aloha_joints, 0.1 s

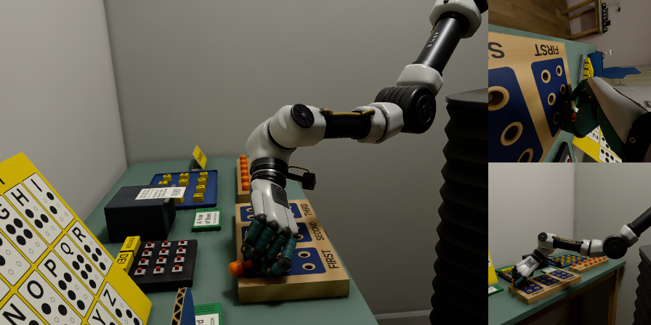R joints 39 -4 59 34 -65 -102, 662 -99 33, 57 -5 -82, 7 100 0, 13, tips 17 28 106, 17 68 107, 6 44 70, -9 40 62, -21 40 55. Torso joints 414. Base. Camera 947 373 365, -49 -83 -27, -85 52 -6
[0.688, -0.072, 1.025, 0.588, -1.128, -1.777, 0.13, 0.017, 0.028, 0.106, 0.017, 0.068, 0.107, 0.006, 0.044, 0.070, -0.009, 0.040, 0.062, -0.021, 0.040, 0.055, 0.414, 0.000, 0.000, 0.000]

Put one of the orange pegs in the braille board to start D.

[0.684, -0.074, 1.074, 0.574, -1.164, -1.749, 0.18, 0.017, 0.024, 0.106, 0.017, 0.069, 0.107, 0.006, 0.044, 0.074, -0.010, 0.040, 0.063, -0.021, 0.039, 0.058, 0.414, 0.000, 0.000, 0.000]
